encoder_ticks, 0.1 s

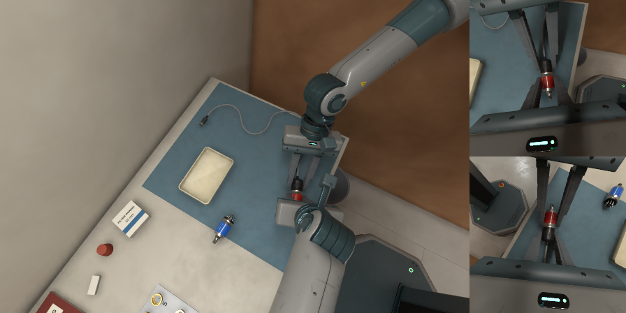R joints 101 36 -120 100 -59 50 -64, 571 -106 25, -16 42 -89, 94 35 0, 31. L joints 94 22 -109 112 -107 48 28, 555 -61 25, 16 -42 -89, -94 -35 0, 31. Torso joints 634. Camera 616 140 650, 21 -34 -92, -87 -50 -2
3192,2456,681,3190,1377,2616,1324,31,3114,2295,806,3326,833,2590,2362,31,634

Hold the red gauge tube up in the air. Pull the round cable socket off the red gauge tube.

3220,2464,696,3200,1392,2643,1335,18,3143,2300,825,3336,875,2606,2350,18,635
